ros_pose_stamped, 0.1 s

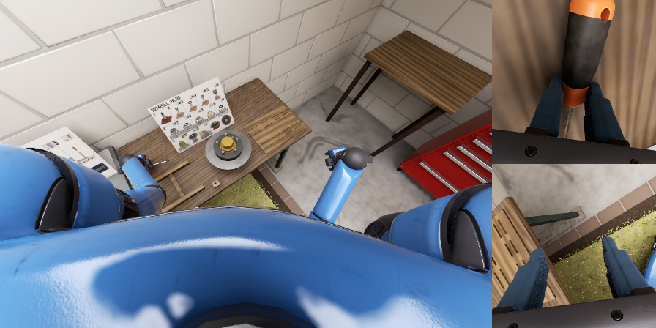R 428 -352 244, 39 -15 -91, -90 -29 -34, 60. L 424 616 14, 29 19 -94, 87 37 34, 26. Base. Camera 90 6 917, 40 3 -92, 8 -100 0
right_pose: {position: {x: 0.4277, y: -0.3519, z: 0.2438}, orientation: {x: -0.775, y: 0.594, z: -0.207, w: 0.062}}
right_gripper: {position: 0.0597}
left_pose: {position: {x: 0.4237, y: 0.6155, z: 0.0143}, orientation: {x: 0.539, y: 0.824, z: 0.161, w: 0.069}}
left_gripper: {position: 0.0263}
base: {forward: 0.0000, left: 0.0000, turn_left: 0.000}

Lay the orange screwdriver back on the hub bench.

right_pose: {position: {x: 0.4274, y: -0.3523, z: 0.2438}, orientation: {x: -0.775, y: 0.594, z: -0.207, w: 0.062}}
right_gripper: {position: 0.0601}
left_pose: {position: {x: 0.4237, y: 0.6150, z: 0.0126}, orientation: {x: 0.538, y: 0.824, z: 0.162, w: 0.069}}
left_gripper: {position: 0.0000}
base: {forward: 0.0000, left: -0.0001, turn_left: 0.000}
